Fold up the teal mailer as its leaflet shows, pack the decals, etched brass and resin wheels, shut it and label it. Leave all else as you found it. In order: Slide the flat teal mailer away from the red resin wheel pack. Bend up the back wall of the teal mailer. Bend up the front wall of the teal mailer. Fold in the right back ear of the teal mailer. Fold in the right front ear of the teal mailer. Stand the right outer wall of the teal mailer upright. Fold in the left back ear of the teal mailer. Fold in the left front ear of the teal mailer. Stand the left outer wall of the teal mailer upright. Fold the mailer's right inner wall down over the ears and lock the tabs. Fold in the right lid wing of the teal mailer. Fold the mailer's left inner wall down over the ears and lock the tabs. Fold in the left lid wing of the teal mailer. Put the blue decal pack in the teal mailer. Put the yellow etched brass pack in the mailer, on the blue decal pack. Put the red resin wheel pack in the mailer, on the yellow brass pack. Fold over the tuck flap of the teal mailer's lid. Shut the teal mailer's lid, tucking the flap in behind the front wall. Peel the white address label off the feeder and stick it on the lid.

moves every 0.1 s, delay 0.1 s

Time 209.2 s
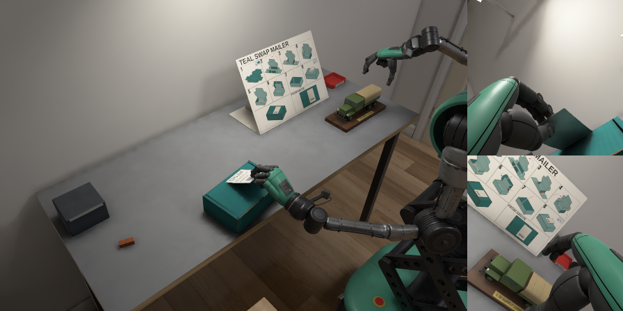C541 R629674560490599510430486570081t515499625i523595626m506595626r490540566l479539560e727666557 L515700452433541562529591471000t515460623i523449625m506449625r489457556l478458551e634707408

L505514495
L504513496
L503512497499500499500t500494498i499504499m500503499
L501506499495500495500t500498500i500501500m500501500e501496478
L498498501492500491500t500501500i500499500m500499500e497490453
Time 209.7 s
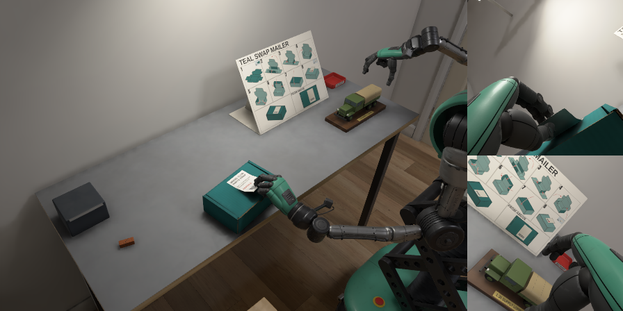C541 R629675560490599510430486570081t515499625i523595626m506595626r490540566l479539560e727666557 L516706450435546560532589467000t515461624i523448625m506449625r489457556l478458551e636707407

L497494502490500489500t500501500i500498500e490482438
L497494503490500488500t500499499i500501499m500501499e482474436
L496494504490500488500t499500500i500500499m500500499
L496495505490500488500t500503500i500498500m500498500
L497495506491500489500t500510500i501489500m500488500r500501502l501501502e467459455
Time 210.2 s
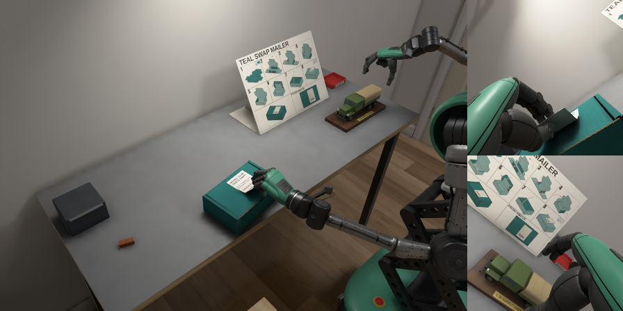C541 R629674560490599510430486570081t515499625i523595626m506595626r490540566l479539560e726666557 L515705451446567550548574453000t515462624i523447624m506448624r489457556l478458551e625691374

L497495507491501489500t500506501i500494501m500494501r500502503l501502503e478483486
L496496505491500488500t500511500i500492500m500491500r501503504l500501503e486503507
L494497503490499488500t501509500r501503504l500501503
L494498503490499488500t501514500i500491500m500491500r500501505l500501503
L494498504490500488500t501509500i500496500m500497500r500499504
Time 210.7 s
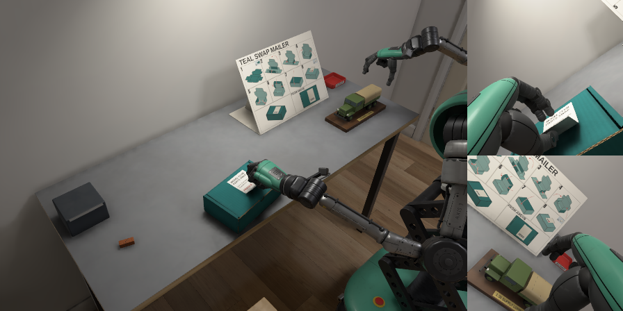C541 R629675560490599510430486570081t515499625i523595626m506595626r490540566l479539560e727666557 L514704453461584537561554441026t515476624i524436625m506436625r490461562l478460555e614688373

L495499504490500488500t500511500i500493501m500493501r500499503
L495500505490500488500i500496500r500500502l501500502
L495500505489500488500t499512499i500490500m500490500r500500502
L495500505489500488500t499506500i500496500m500496500
L495501505490500488500t500509499i500492500m500492500l500500502
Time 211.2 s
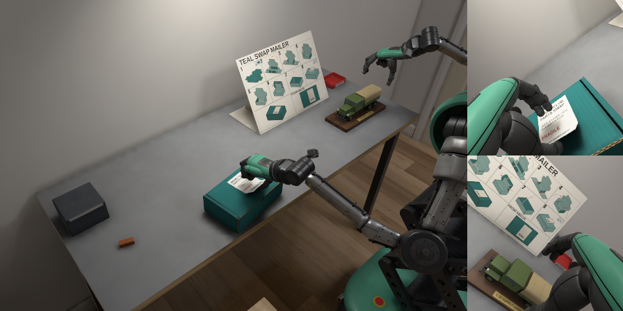C541 R629674560490599510430486570081t515499625i523595626m506595626r490540566l479539560e727666557 L512705455481596519569527433051t515491623i524425625m506425625r490460566l479460558e600682375

L495502505490500489500t500507500i500493500m500493500
L495502505490500489500t500508499i500492500m500492500
L495503505490500488500t500506500i500494500m500494500
L495504505490500488500t500505500i500495500m500495500
L496504505490500489500t500505500i500494500m500494500
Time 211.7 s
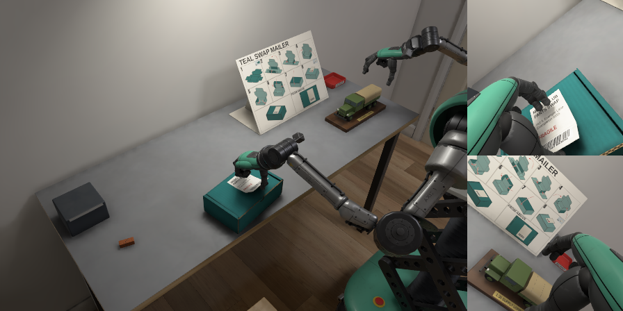C541 R629674560490599510430486570081t515499625i523595626m506595626r490540566l479539560e727666557 L510707457501600501572500431070t515501623i524416625m506416625r490460566l479460559e584671380

L496502503494500493500i500495500m500495500
L497500502498500497500t500501501
Lt500499501
Lt499497501
Lt500496501
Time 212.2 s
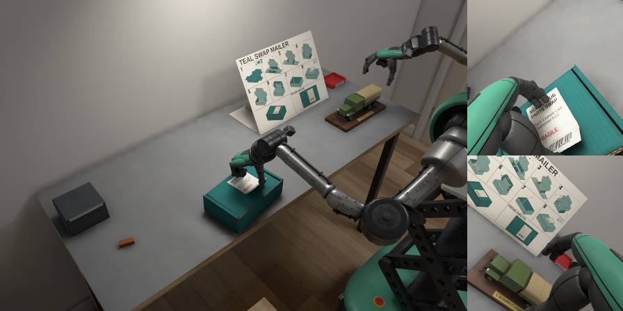C541 R629674560490599510430486570081t515499625i523595626m506595626r490540566l479539560e727666557 L509707457508600495572491431077t515503624i524411625m506411625r490460566l479460559e580667382

Lt500496500
Lt500496500
Lt500496500
L500501500
L500503500
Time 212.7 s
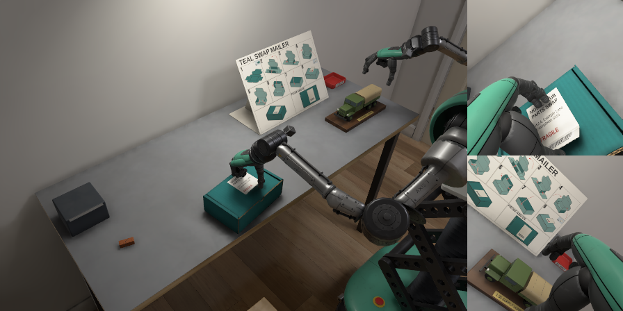C541 R629674560490599510430486570081t515499625i523595626m506595626r490540566l479539560e727666557 L509707457508600495572491431072t515498624i524411625m506411625r490460566l479460559e580668382

L500506501
L500507501t500497500
L499506500
hold
Lt500496501
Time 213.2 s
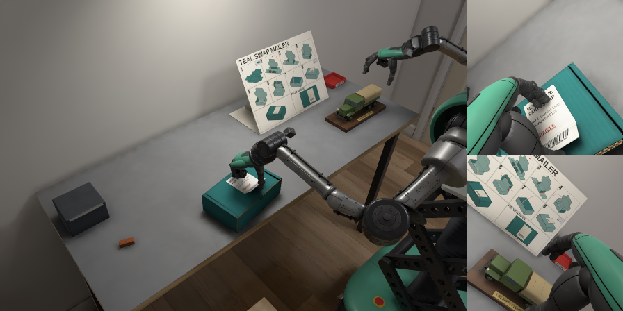C541 R630674560490599510430486570081t515499625i523595626m506595626r490540566l479539560e727666557 L509709458507600495572492431072t515499624i524411625m506412625r490460566l479460559e580668383

hold
Lm500499500
Lt500495501
Li500502500m500502500
L500500500t500491500i500504500m500504500r500500498l500500498
L500494500t500486500i500506500m500506500r500500497
L502490500497499497500l501500497
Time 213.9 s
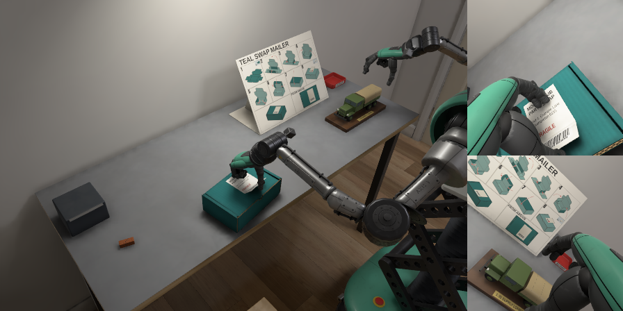C541 R629674560490599510430486570081t515499625i523595626m506595626r490540566l479539560e727666557 L509709457507600495572491431066t515495625i524414625m507414625r490460565l478460558e580668383

L505489500492497493500t500489500i500507500m500507500r500500497
L508492497491497493500t500503500i500499500m500500501r500500502l500500502
L509498494495498496500t500506500i500498500r500500502l500500502
L508506494t500509499
L505511496t500507499r500500502l500500501
